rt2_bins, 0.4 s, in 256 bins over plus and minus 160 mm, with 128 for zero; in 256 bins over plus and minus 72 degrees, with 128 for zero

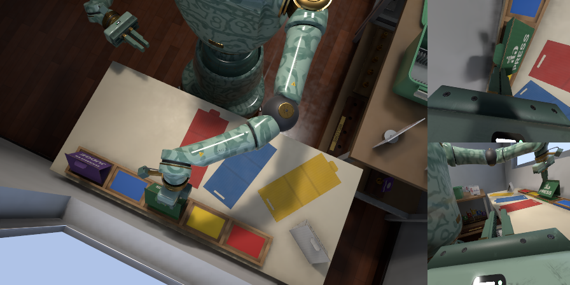R 309 -197 132, 26 97 0, 96 -26 10, 12. L 720 117 131, 41 4 -91, -91 0 -41, 1. Base. Camera 712 240 1062, -21 -9 -97, -42 91 0

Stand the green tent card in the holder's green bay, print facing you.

0 128 128 128 128 128 128 228 134 129 113 128 128 128 255 128 128 128
